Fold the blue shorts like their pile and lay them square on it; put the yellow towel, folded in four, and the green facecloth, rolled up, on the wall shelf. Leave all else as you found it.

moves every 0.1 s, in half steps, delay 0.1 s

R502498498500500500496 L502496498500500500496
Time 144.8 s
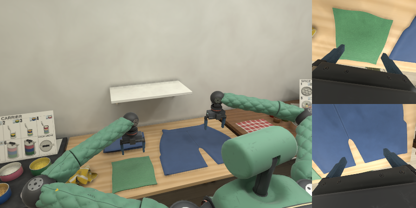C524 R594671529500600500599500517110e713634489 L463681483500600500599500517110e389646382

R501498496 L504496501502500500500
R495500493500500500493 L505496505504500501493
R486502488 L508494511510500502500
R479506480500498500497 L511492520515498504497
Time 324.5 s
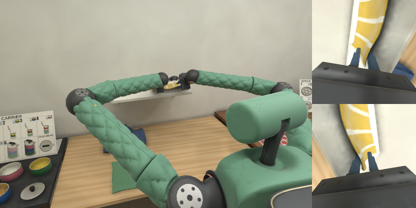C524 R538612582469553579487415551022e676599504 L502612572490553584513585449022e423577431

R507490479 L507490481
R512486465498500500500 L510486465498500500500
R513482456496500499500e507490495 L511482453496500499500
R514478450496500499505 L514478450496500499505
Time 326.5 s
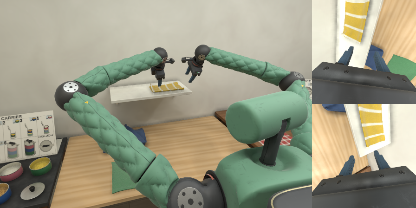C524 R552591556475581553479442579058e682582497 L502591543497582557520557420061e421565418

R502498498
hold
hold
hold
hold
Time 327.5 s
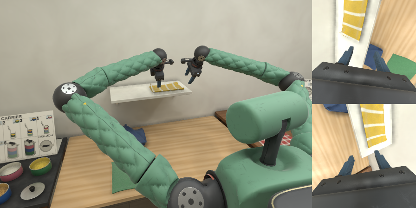C524 R550593553475582552479443580061e682583497 L501593540497582557521556420061e419566417

R461534437490498500500 L467534440491502494500e465532468
R454538430488498500503 L464540434491502494503e462534462
R455544428488498500500 L463544429491502494500e458540459
R453548426488498500504 L463546427489502494500e458546459
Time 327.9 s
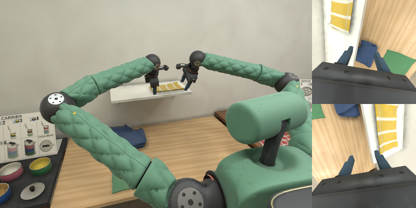C524 R541600540475586545478450584064e677584499 L494601528501585552522551417064e411572408

R453552426488498500500 L463550427489502494500e460548457
R455552428488498500500 L465550430488502496500
R455554428488498500500 L464552432488502496500
R455554428488500500500e453518517 L464554432488500496504
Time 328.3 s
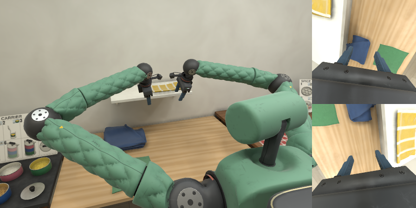C524 R531612525474589538477457587065e670587502 L486612513505589545522543413064e402582396

R454556430488500500503 L464556434489500494500
R456556432488498500500 L464556434488500496500
R456560434488498500500 L466558436488500496500e473548451
R455560436488500500500 L467560438488500496500
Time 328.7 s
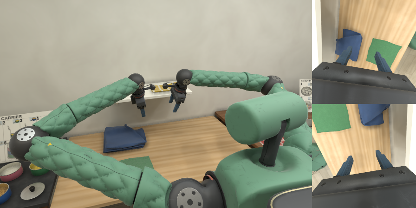C524 R521624511475592530476464590068e661590505 L478624500508592539524536410068e395593384

R456564434488500498500 L468562436488502496500
R457562437488500498500 L467564440488500496500
R457566439488500498503e439534515 L465566440488500498503
R457566441490500498500e437532512 L467566440488500498500
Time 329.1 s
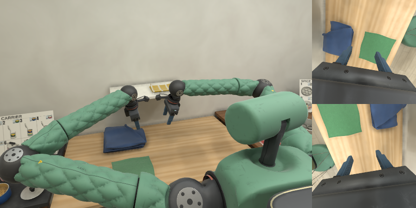C524 R512638498476595522476472593068e650595508 L470638487511594531525528407068e390604373

R459564441490500498500e438534510 L469564442488500498500
R461568441488500498500 L470566445488500498500
R460568445488500498500 L470568447488500498500
R462570445490500496500 L472570447490500498500
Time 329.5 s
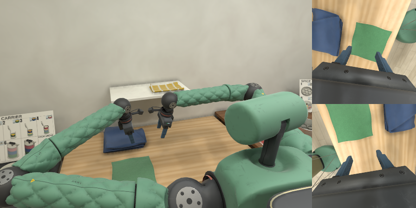C524 R502654484478597514476481595071e635604510 L463654474513597522525519405071e387618358

R462572447490498496500 L472572449490500498500
R464572448490498498503e442552505 L473572451490500498503
R466576448490500498500e445554503 L475574452490500498500
R469576451490500498500e441552499 L477576454490500498500
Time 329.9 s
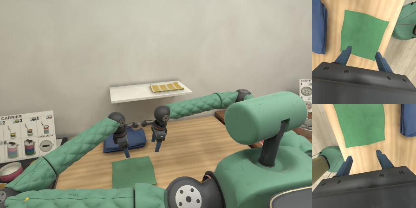C524 R495668475480598508475487596071e626611511 L457668465514598516525512404071e386626349

R469580453490500498500 L479580456490500498500
R471580455492500499500 L482578459490500498500
R474582457492500499500 L484580461490500498500
R478578460492500499500 L487578466492500499500
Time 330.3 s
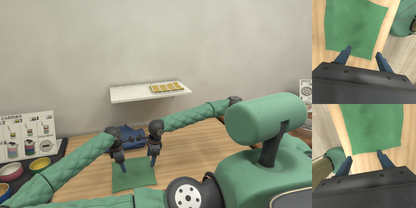C524 R487688464482598500475495597074e614624510 L452688455516598509525504403074e387635338

R483574467492500499500e460552494 L489574470494500499500
R486564472494500499500e464544494 L492564474494500499500
R491546480 L495546481
R494530487498500500500 L498528488498500500500
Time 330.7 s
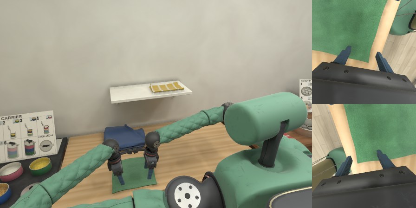C524 R484701459483598496475499597074e609631510 L450701451517598505525500403074e388637334

R499512492 L501510494
hold
R502496498 L502496498
hold
hold
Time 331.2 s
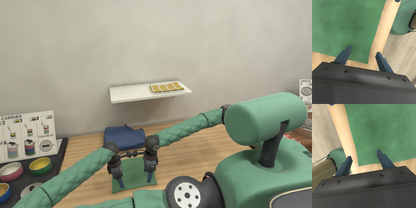C524 R483704458483598496475500597074e608634509 L450703449517598504525500403074e388638333

hold
L502498500
R502498500
hold
hold
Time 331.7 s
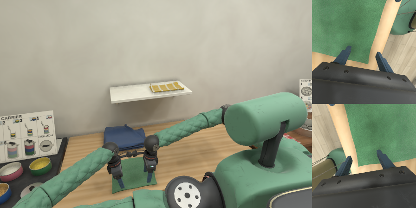C524 R483704458483598496475500597074e608634509 L450704450517598504525500403074e388638333

hold
R500502498 L500502498
R500510498 L500508500
R502518500 L500518500
R502524500 L502526500
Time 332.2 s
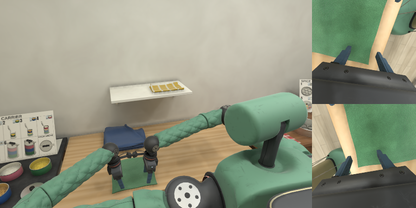C524 R483706458483598496475500597074e608636509 L449706450517598504525500403074e388638334

R502528500 L502530500
R502528500 L502526500
R502522500 L500520500
R502514498500500500491 L500514500500500500491
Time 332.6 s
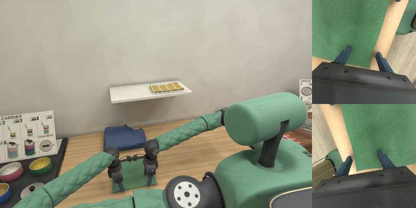C524 R483712458483598496475500597074e608639509 L449712450517598504525500403074e388638335

R502504502 L502504502
R501500506500500500489 L501502506500500500483
R498500510 L499502508
R498500510500500500490 L499500508498500500490
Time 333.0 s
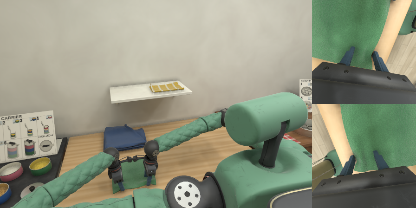C524 R483713459483598496475500597055e608640509 L449713451517598505525500403055e388637336

R498500510 L499500508
R501500508500500500492 L501502508500500500492
R500500510 L501502508
R500500510500500500490 L499500508498500500492
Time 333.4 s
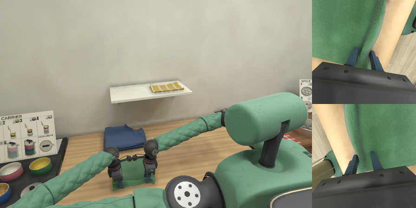C524 R482713461483599496475500597037e608640509 L448713453517598505525501403036e387637338

R498500510 L498502510
R499500508500500500492 L498502510498500500490
R498500510 L501502508
R501500508500500500491 L501502506500500500493
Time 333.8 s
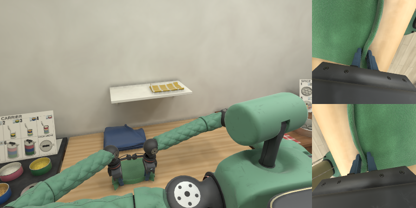C524 R482713464483599496475499597018e608640509 L448713456517598504525500403017e387635341

R500500510 L499502508
R501500508498500500495e498500500 L499502508500500500495
R500500510500500500495e498500500 L498502510500500500495
R500500510 L499502508
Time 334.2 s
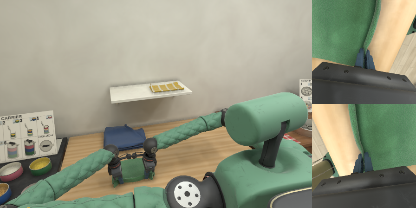C524 R481713465483598495475500597006e608640509 L447713457518598504525500403005e387635342

hold
L502502500
R502500500500500500490 L502502498500500502490
hold
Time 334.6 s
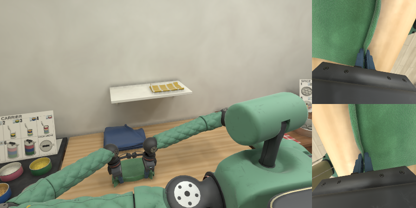C524 R481713466483599496475500597006e608640509 L447713458518598504525500403006e387634343

hold
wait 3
R502494500 L502494498
R502484500 L502486498
R502470500 L502472498
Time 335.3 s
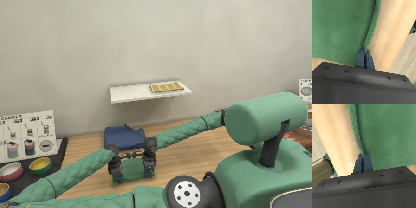C524 R481712467483599496475500597005e608640509 L447712458517598504525500403005e387634343

R502456498 L502456498
R502446498 L502442498
R502440500 L502438500
R502436502e498472502 L500436502
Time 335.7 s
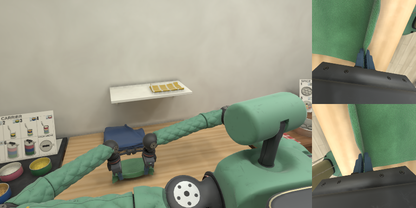C524 R481705467483599496475500597005e609636510 L447705458517598504525500403005e387634342

R501436504e496468499 L501436504e499490508
R499436504e496470499 L501434504e498490510
R499436504e492472497 L501436504
R501436504e496474497 L501436504e498492512
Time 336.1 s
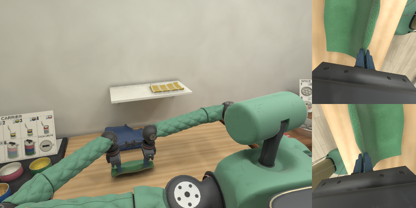C524 R481692468483598496475500597005e609628510 L447692459517598504525500403005e387633342

R501436506e496476497 L499436504e498486514
R501432508e494470497 L501432508
R501438508 L501438508
R498436510 L500436510
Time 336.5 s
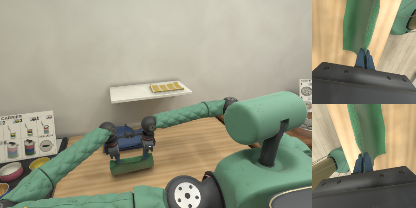C524 R480680469483598496475500597005e610621509 L446679461517598504525500403005e387631343

R498436512 L498436512
R497438516 L497436516
R499444522 L497442520
R495458532 L495458534
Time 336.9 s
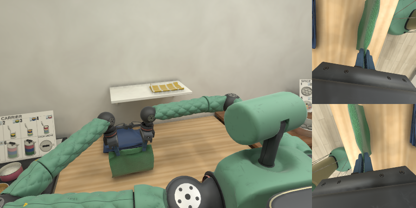C524 R479666473483599496475500597005e610614509 L446665464517598504525500403005e386628348

R493480543e492498499 L491480543e501472543
R490504551e488508498 L490504551
R488520553 L488518553
R488530549 L490530549
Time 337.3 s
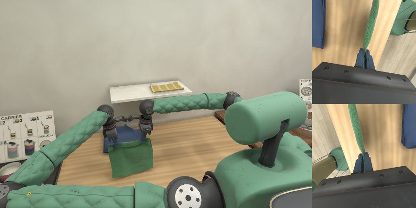C524 R477662481483599496475500597005e610614509 L444662472517598504525500403005e386624355

R491532547 L490530549
R493534545 L491534545
R493536543 L491536543e503488543
R491540543 L491540541e504484541
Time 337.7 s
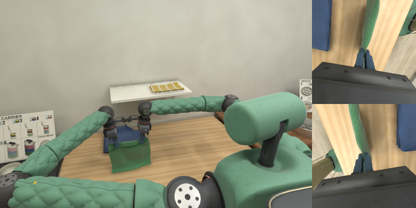C524 R474671492483599496475500597005e609620509 L440671484517598504525499403005e387621364

R492542539 L492540539e505492545
R492544535 L494542538e505500545
R492544535 L492546535e505498543
R495546534 L494546536
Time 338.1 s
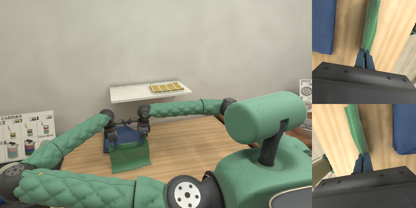C524 R472679500483599496475500597005e608624509 L439679491517598504525499403005e387620370

R495546534 L493546533
R495548532 L495546532
R495548534e478532497 L495548534
R495546534 L493548531e509504548
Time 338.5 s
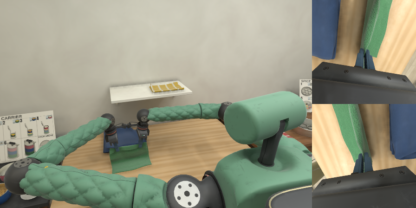C524 R470690507484599496475500597005e607631509 L437689499517598504525499403005e388620377

R495548532 L493548529e509502546
R493548529 L493546529e509500544
R496548528 L496546528
R496540524 L496540524
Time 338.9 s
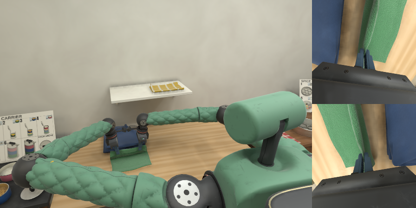C524 R469700514483599496475500597005e604636508 L435700505517598504525500403005e389620384

R497536520 L497536520
R498526514 L498526514
R501516508 L501516508
R502506502
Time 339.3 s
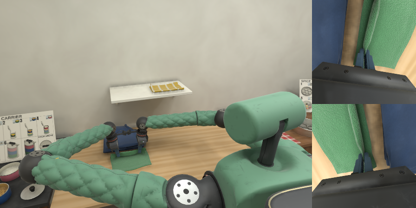C524 R467708519483599496475500597005e602641508 L434709510517598504525499403005e390622390

hold
hold
hold
R502494500504500503500 L500496502504500501500
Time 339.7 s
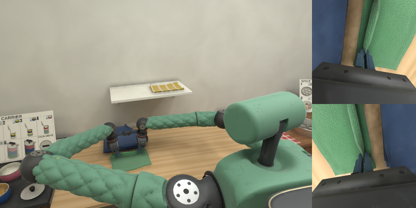C524 R467710519483599496475500597005e602642507 L434709511517598504525500403005e390622390

R501494504508500503500 L499494504508500501500
R501492508514500504500 L499490506514500504500
R498490510517500505500 L500490510519500505500
R498490512521500505500 L500490512521500505500
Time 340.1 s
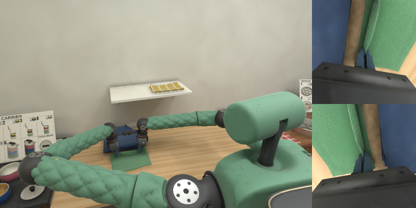C524 R467709521481598502475493597005e603641508 L433709512515598511525507403005e390623388

R498492514523500506500e488484498 L498492514523500506500
R497494516523500506500 L497494516523500506500
R497496516523500506500 L497498516523500506500
R499500516523500506500 L497500516523500506500
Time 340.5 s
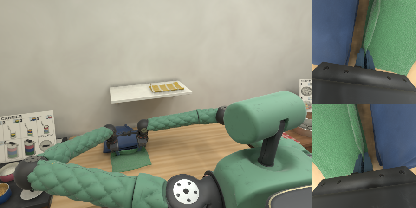C524 R466708524477596517475477594005e604636508 L432708515511596526524523406005e389624384

R497498516521500505500 L500500514521500505500e500504500
R500500510518500503500 L500498512518500503500
R501500506512502502500 L499498508512500502500
R502498502506500503500 L500498502506500501500
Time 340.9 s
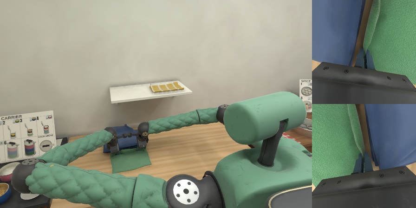C524 R465709527474592531477463590005e604633508 L432709518509592539523536410005e388625381

hold
R502498498502500500500
hold
L502496498
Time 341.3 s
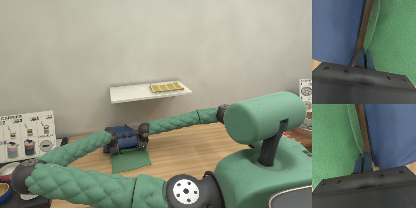C524 R465709527474591531477462590005e605634508 L432709519508591540523537410005e388625381

hold
R502496498500500500500
R502498498496500499500 L502498498498500500500
R502502498492500499500 L503502496494500499500
R503504496490500498500 L503504496490500498500
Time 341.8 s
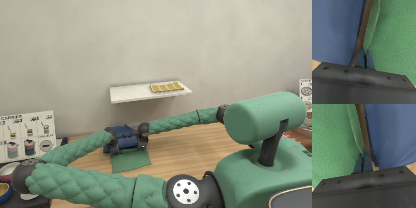C524 R465709527474592529476464590005e604634508 L432709519509592538523535409005e388625381

R503504496486500498500 L503504496486500498500
R503504494485500496500 L503504494482500497500
R503504494483500495500e481522493 L503506494482500497500
R503504492483500495500 L501506494482500497500
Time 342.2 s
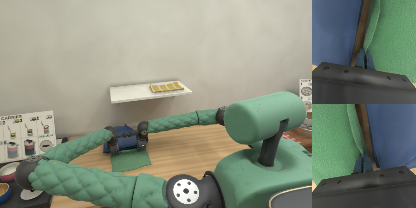C524 R465711526477596519475476594005e603637508 L432711518511596527524524406005e389624386

R503502492482500497510 L503504492483500495510
R505502493484500497504 L503502492485500496504
R505498495486500496511 L503498492486500498511
R505498495488500496500 L503498492488500498500
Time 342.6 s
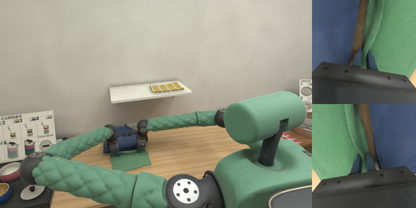C524 R466712525480598508475487596009e602640508 L432712517514598517525513404009e390623390

R503498492490500496514 L503498492488500498514
R503498492490500498500 L503498492490500498500
R503498492492500499503 L505498493492500499503
R503498494494502499500 L503498492494500499500
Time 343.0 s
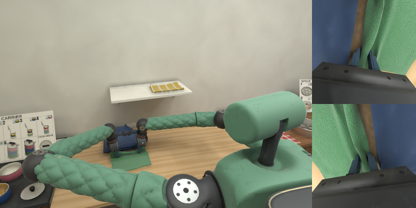C524 R466712524481598501475494597025e602642507 L432712516516598510525506403025e391623392

L503496494496500499500
R503496496
hold
hold
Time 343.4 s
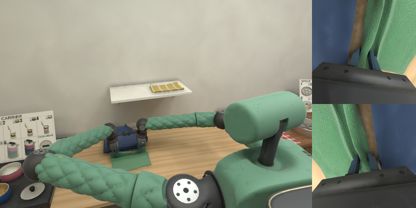C524 R466712524482598500475496597025e601642507 L432712515516598508525504403026e391623393

hold
R502496498496500499500 L502496498498500500500
R502496498492500499500 L502496498494500499500
R502494498488498498500 L502494498488500496500e511496534
R503492496486498496500 L503492496485500496500
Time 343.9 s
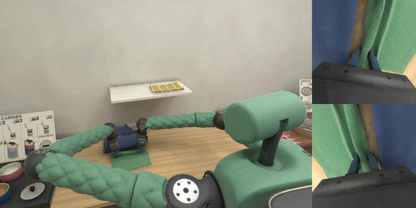C524 R466712524483598495475501597025e601644507 L432712515517598504525499403026e392622395

R503490494483500495500 L503490496482500497500
R501492492483500495503e472516487 L503490494482500497503
R503490492482500497500e471514489 L503488492483500495500
R504488488484500497508 L506486489485500496509
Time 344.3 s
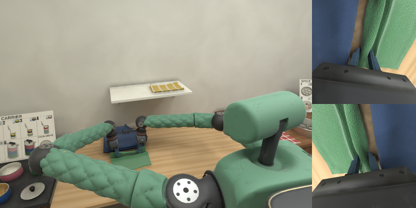C524 R466711523486598483475513596028e598645506 L432711514521597491525486404029e393621400

R506488485488500496500 L506486485488500498500
R507490483492500497506 L505490481490500498506
R507492481 L505492479
R507494481498500500506 L505494481498500500506
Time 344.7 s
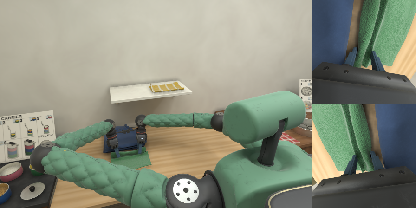C524 R467709520488596476475520595040e598645506 L433709512522596485524479405041e394621401

R507496481502500500500 L507496481504500501500
R507496481508500503505 L507496483508500501505
R505496483512500504500 L507496483512500504500e496500487
R504496485514500504500 L504496485514500504500
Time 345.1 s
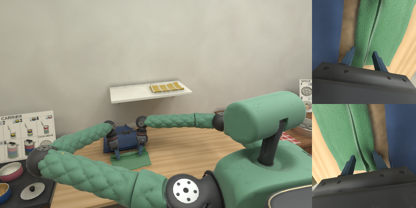C524 R468709517487597481475516596051e601645507 L434709508521597489525484404052e392621395

R504498486512500502500 L504496488512500504500
R505498493508500501500 L504496490508500501500
R503496496504500501500 L503496496504500501500
R502496500502500500503
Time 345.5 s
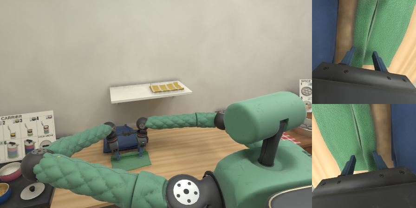C524 R469709515486598486475510596051e602644507 L435709506520598495525490404052e391621391

hold
hold
hold
hold
hold
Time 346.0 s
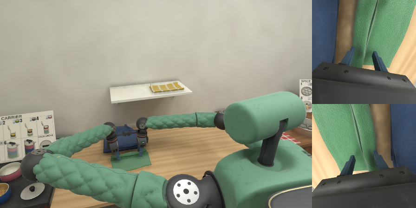C524 R468709515486598487475509596054e602643507 L435709506520598495525490404052e391621391

R502498498504500503500 L502496498504500501500
R502498498506500503500 L502498498508500501503
R503498496510500504500 L503498496512500504500
R503498496515500504500e494492499 L501498496514500504500
R503500496517500505500 L501500496517500505500
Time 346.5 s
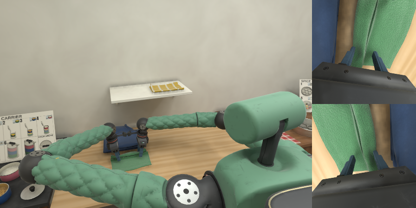C524 R468709515484598491475505597054e603643508 L435709506518598500525495403053e390622389

R503498496518500503500 L502500498517500505500
R502502498518500503500 L503500496517500505500
R502500498519500505500 L502500498517500505500
R502500498517500505500 L502500498518500503500
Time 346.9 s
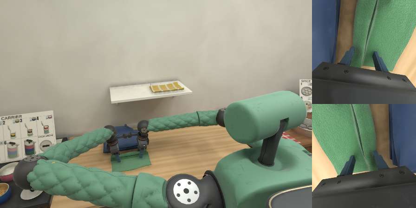C524 R469710515481598505475490596054e605638508 L435710506515598513525509404055e388624381

R502498498517500505500 L502498498518500503500
R502498498514500504500e488494498 L503498496514500504500
R502498498510500502504 L503498496510500504504
R503498496504500501500 L503498494
